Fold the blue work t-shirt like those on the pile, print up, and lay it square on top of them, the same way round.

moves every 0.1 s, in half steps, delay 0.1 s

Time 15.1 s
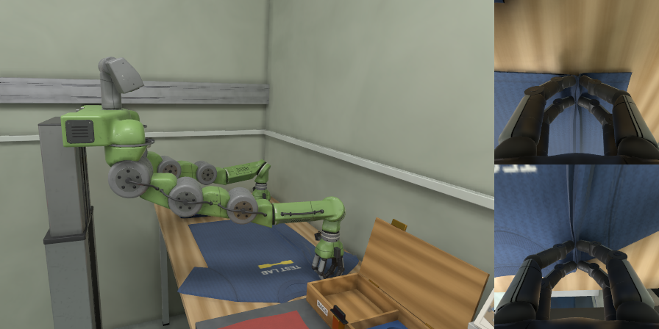C511 R573645516500600500594500535000t518490645i518507644m482508644r482492644e497575502 L519645658500600500593500536003t519511645i518492644m482491644r482509644e452579619

R494476499 L496476498
R493472498 L496472498
R495468496 L496468498
R495468496 L494466499
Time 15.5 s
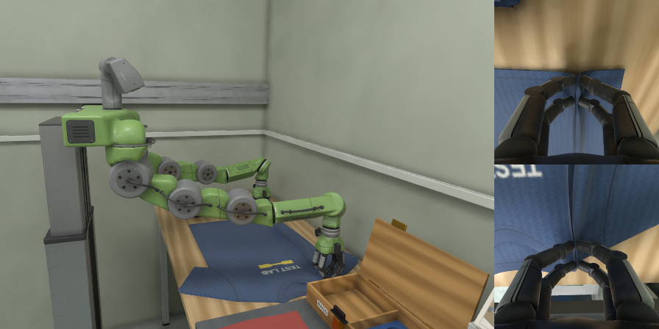C511 R573641516501600500594499535000t518490645i518507644m482508644r482492644e496576502 L519641658500600499593500536003t519511645i518492644m482491644r482509644e452578619

R496464498 L496466498
R494464499 L496464498502502499500
R494462499500500497500 L496462498502502496500
R494460499502498493500 L496460498502500493500
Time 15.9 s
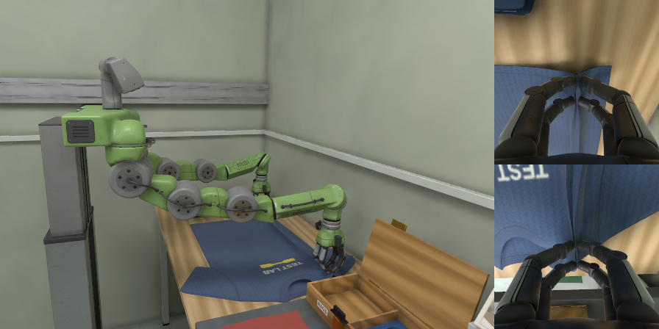C511 R573634516501600500594499535000t518491645i518507644m482508644r482492644e496574502 L519634658501600500594499535003t519511645i518492644m482491644r482509644e452577619

R493456498504500492500 L497456500503500490500t500478488
R496454498503500490500e489498495 L497454500503500490500e497502500
R497452500503500490500 L497452500503500490500
R500450500503500490500 L499450498503500490500r500470482
